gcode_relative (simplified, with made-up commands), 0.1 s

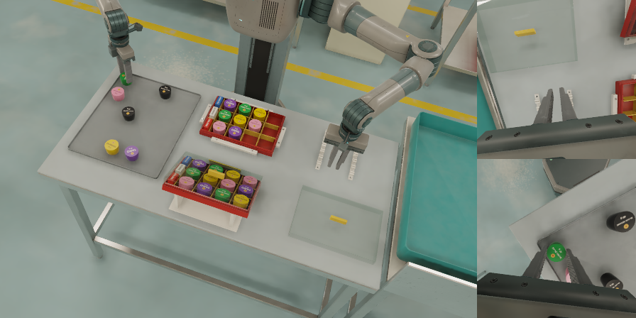R 451 -427 42, 0 0 -100, 59 81 0, 47. L 596 446 103, 0 0 -100, 2 -100 0, 17. Base. Camera 1521 318 1277, -57 -13 -81, -33 94 8

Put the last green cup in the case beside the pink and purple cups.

T1 G91 G1 X-0.4 Y-0.6 Z4.0 A0.0 B0.0 C0.0 S45.7
